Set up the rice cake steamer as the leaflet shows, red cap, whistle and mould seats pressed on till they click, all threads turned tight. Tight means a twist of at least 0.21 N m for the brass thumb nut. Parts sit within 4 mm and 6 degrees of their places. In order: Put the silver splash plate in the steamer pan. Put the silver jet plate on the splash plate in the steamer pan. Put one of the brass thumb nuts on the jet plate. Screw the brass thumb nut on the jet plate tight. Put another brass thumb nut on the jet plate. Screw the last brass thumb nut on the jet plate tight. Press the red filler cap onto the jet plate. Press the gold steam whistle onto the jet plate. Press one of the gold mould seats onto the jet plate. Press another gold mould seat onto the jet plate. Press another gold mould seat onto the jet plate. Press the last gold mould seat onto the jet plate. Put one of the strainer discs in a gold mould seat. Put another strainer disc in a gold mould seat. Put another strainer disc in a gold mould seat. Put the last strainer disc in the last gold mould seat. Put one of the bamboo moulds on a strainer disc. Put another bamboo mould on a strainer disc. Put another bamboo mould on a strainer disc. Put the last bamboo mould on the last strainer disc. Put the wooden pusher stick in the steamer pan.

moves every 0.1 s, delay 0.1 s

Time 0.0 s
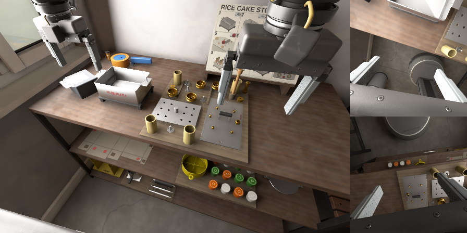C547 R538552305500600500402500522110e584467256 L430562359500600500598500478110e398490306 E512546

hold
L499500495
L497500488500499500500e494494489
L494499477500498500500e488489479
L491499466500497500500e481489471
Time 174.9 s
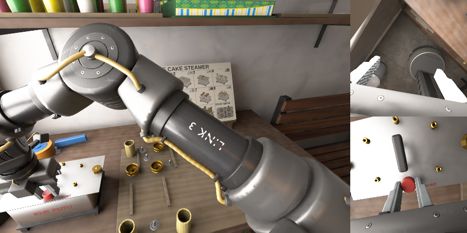C532 R413606316494598518596501527027e476518310 L376568234500600500576500565110e381491172 E466532

R500504500
R500498500
R500496500
hold
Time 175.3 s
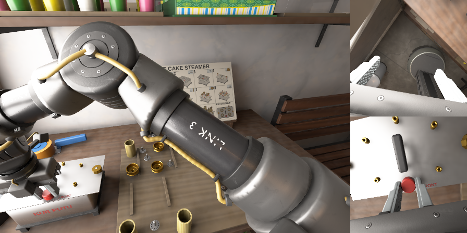C532 R414605316495598517596500528026e477517309 L376568234500600500576500565110e382491171 E466532

hold
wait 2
R500497500500500500513
hold
R500490500
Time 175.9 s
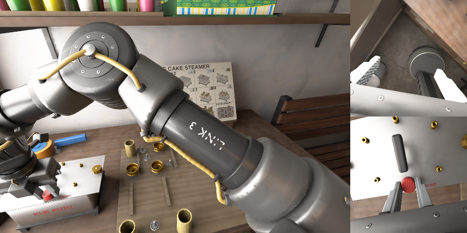C532 R414606316495599516596500528026e477517309 L376568234500600500576500565110e382491171 E466532

R502483501500499500500
R507473505500498500500
R514468512500496500500
R526475521499494500500
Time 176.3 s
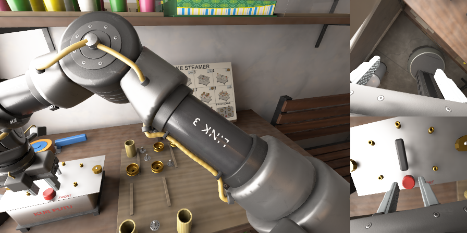C532 R415597317495598517596500530039e482511310 L376568234500600500576500565110e382491171 E466532

R535487530499491501491e538479531
R540497537500489501500
R541502540500488501500
R540503541500488501500
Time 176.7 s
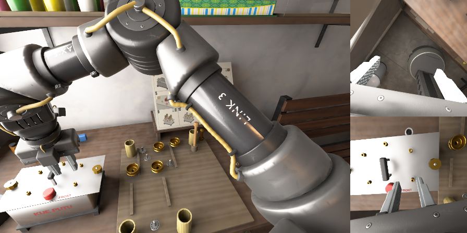C532 R427592328492598516592501540030e493505319 L376568234500600500576500565110e382491171 E466532

R540504541500488501500
R539504542500489501500
R539504542500489501500
R539504542500489501500
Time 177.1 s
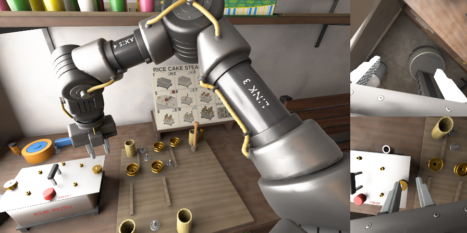C532 R443594345488598514584503555030e511504334 L376568234500600500576500565110e382491171 E466532

R539503543501488501500
R539503542501488501500e544514525
R539504542501488501500e544518525
R540505543501489501500e544521523
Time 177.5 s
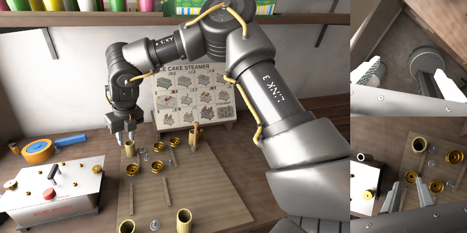C532 R459595362484598512573503568030e529507343 L376568234500600500576500565110e382491171 E466532

R541504542501489501500e542518517
R542504539501488501500e542519514
R542503537501488502500e541518511
R544504536502488502500e539515508
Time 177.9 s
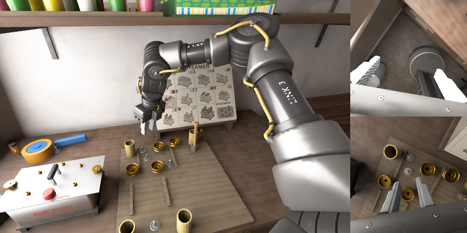C532 R478597381480597510559504581030e551517352 L376568234500600500576500565110e382491171 E466532

R545504535502488501500e538516506
R547503533502489501500e536516504
R549504530502489501500e536519503
R550504527502489502500
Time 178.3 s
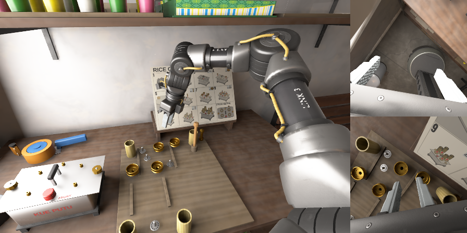C532 R497599395476597508545504589030e566524354 L376568234500600500576500565110e382491171 E466532

R552504525502488502500
R552505522502489502500
R552509518503489501500e531516496
R549517513502491501500
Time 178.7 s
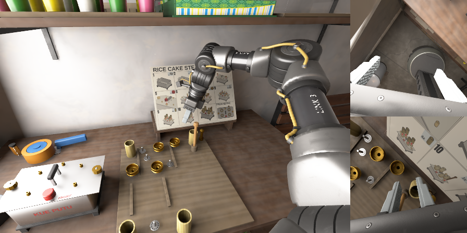C532 R518601405472596507530502595030e580529353 L376568234500600500576500565110e382491171 E466532

R542522510502492501500
R527523506501495501500e517519499
R513520503e509516501
R504512500e502509502
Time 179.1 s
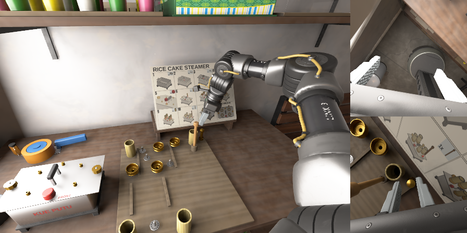C532 R532609408469595506520501598030e587536352 L376568234500600500576500565110e382491171 E466532

hold
hold
hold
R500500500
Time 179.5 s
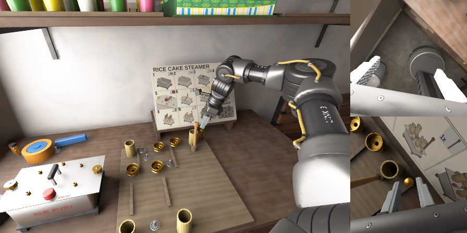C532 R533611408470595506520501598030e588537353 L376568234500600500576500565110e382491171 E466532

R499505500
R499514500501499500500
R500520499
R501523499
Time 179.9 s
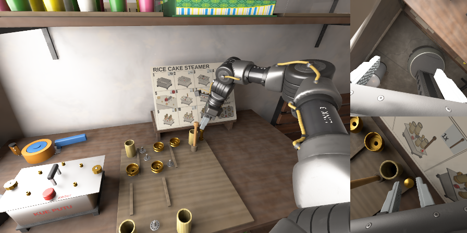C532 R533614409470595506520500598030e588538353 L376568234500600500576500565110e382491171 E466532

R500518499
hold
hold
hold
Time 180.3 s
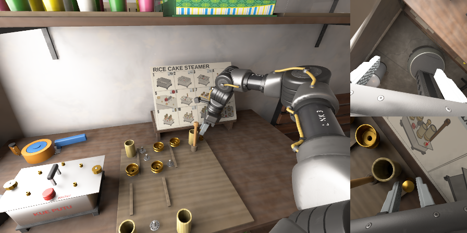C532 R533621408470595506520500598030e588542353 L376568234500600500576500565110e382491171 E466532

R500500500500500500470
hold
hold
hold
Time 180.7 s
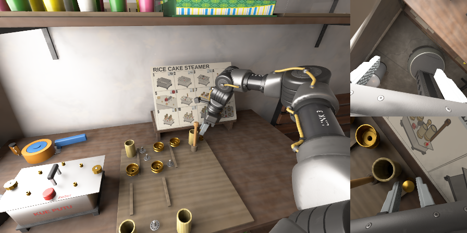C532 R533621408470595506520500598021e588542353 L376568234500600500576500565110e382491171 E466532

hold
hold
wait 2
R500491499
R500480498
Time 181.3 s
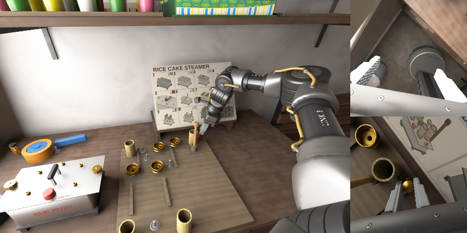C532 R533620408470595506520500598021e588541353 L376568234500600500576500565110e382491171 E466532

R500465494
R500454487
R499449477500501499500
R499451469
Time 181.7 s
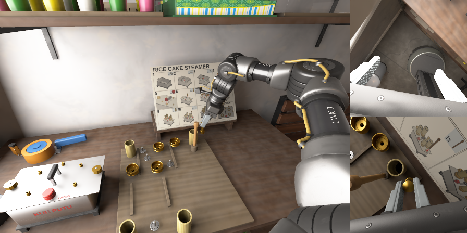C532 R533606404469595507520499598021e590536351 L376568234500600500576500565110e382491171 E466532

R498459463500502500500e518483485
R497469458e520484483
R494482451499502500500e520492485
R491492445499502500500e519500488
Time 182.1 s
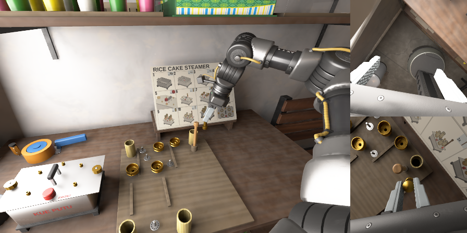C532 R531590386470595508523499597021e600529344 L376568234500600500576500565110e382491171 E466532

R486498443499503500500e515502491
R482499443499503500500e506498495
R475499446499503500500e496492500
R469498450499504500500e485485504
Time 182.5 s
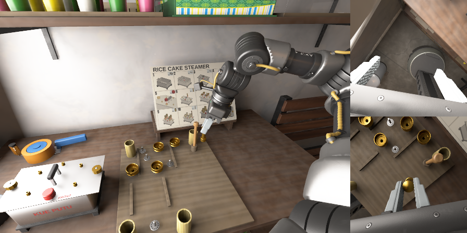C532 R524589364471595510527499596021e603528341 L376568234500600500576500565110e382491171 E466532

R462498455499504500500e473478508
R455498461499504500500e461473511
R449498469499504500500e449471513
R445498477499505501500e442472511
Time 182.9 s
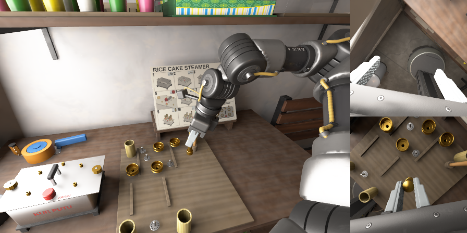C532 R507588348472595511533499594021e588518345 L376568234500600500576500565110e382491171 E466532

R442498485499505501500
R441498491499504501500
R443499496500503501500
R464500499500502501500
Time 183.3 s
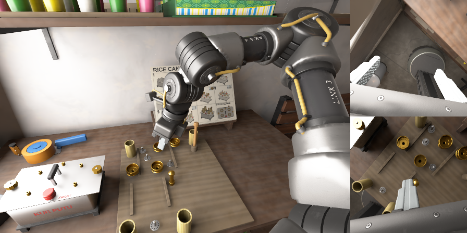C532 R484588344472595512539500592000e563510348 L376568234500600500576500565110e382491171 E466532

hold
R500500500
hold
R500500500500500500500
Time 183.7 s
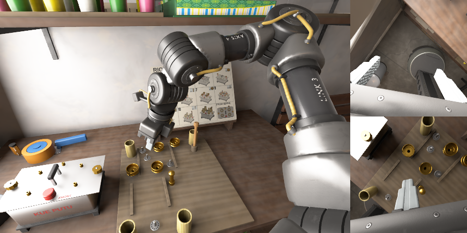C532 R481588344472595512539500592000e559510348 L376568234500600500576500565110e382491171 E466532

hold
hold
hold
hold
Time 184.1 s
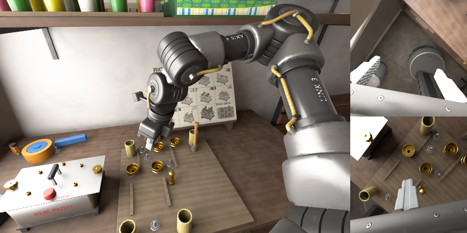C532 R481588344472595512539500592000e559510349 L376568234500600500576500565110e382491171 E466532

R505506500500498500538
R510514500500496500500
R518527501500494500500
R526536502500491500500
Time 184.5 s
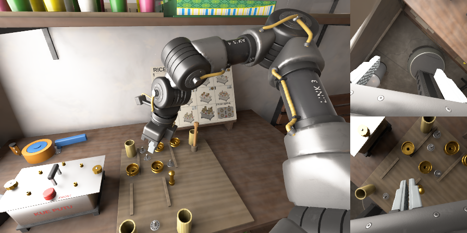C532 R484591344471595511536500593012e561512350 L376568234500600500576500565110e382491171 E466532

R530542501499490500500
R529541501499490500500
R521532501500492500500e522524505
R513521500500495501500e514514501
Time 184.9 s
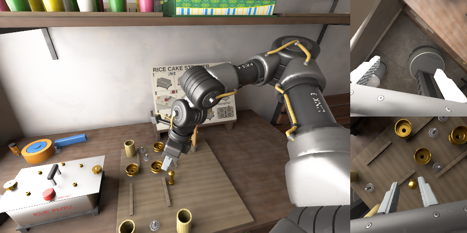C532 R495609345470595506522500598038e573527354 L376568234500600500576500565110e382491171 E466532

R506510499e507506500
Re502503500
hold
hold
hold
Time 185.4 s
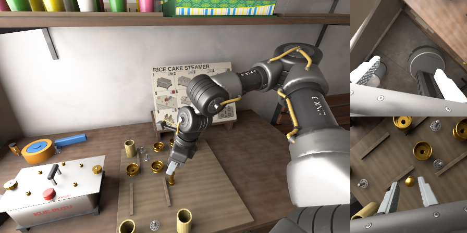C532 R497611345469595506520500598038e575528354 L376568234500600500576500565110e382491171 E466532

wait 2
R499500501
hold
R500500500
hold
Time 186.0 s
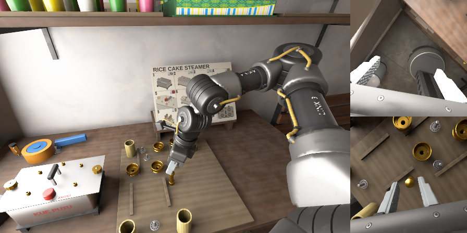C532 R497611345469595506520501598038e575528354 L376568234500600500576500565110e382491171 E466532

hold
R500505500
R500511500
R500517500501500499500
R501520499
